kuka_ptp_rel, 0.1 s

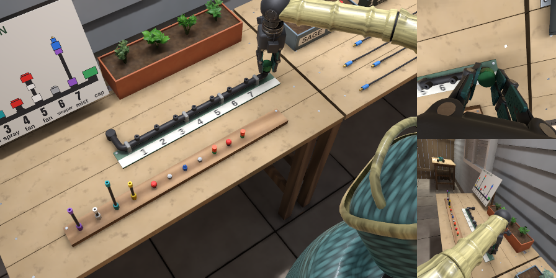R joints 98 45 78 88 96 84 -116, 842 -279 80, 0 0 -100, -38 -92 0, 32. Torso joints 565. Camera -13 351 1159, 51 -25 -82, -44 -90 0

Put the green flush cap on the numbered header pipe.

PTP_REL {A1 -0.11, A2 0.02, A3 0.19, A4 0.00, A5 -0.09, A6 0.10, A7 11.39}
GRIP(0.4)
